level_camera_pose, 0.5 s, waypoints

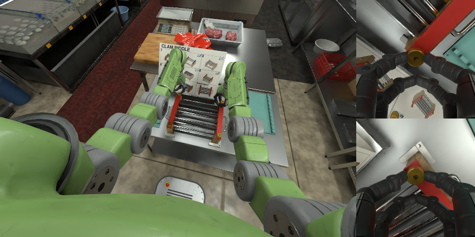R 270 670 497, 0 100 -1, 62 -1 -78, 18, tips 19 -16 146, 18 17 147, -18 5 142, -18 -5 142. L -3 670 594, 0 100 0, -89 0 -45, 18, tips 19 17 145, 18 -17 146, -18 -4 141, -18 6 142. Base. Head 13 60. Camera 791, 0 87 50, 100 0 0
R567667374500600499562499422018t500500500i500500500m500500500r500500500 L499667398500600500411500455018t500500500i500500500m500500500r500500500 B500500500 E500500

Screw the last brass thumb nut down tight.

R567667379500600500460500408003t500524488i500465481m500478487r500522487 L504667398500600500418500557003t500475488i500537480m500522487r500477486 E499499
